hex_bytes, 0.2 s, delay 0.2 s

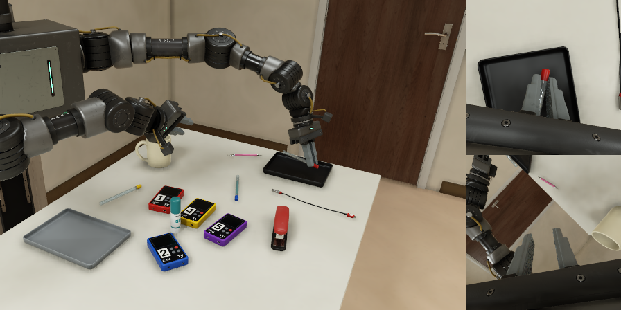R -107 478 1134, 49 41 77, -63 78 -3, 29. L 289 629 1258, 30 91 -30, -71 0 -70, 10. Base. Camera 684, 3 44 90, 100 -6 0

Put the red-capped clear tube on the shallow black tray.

800800800800800800BD07D7801847800800800FFB800800800
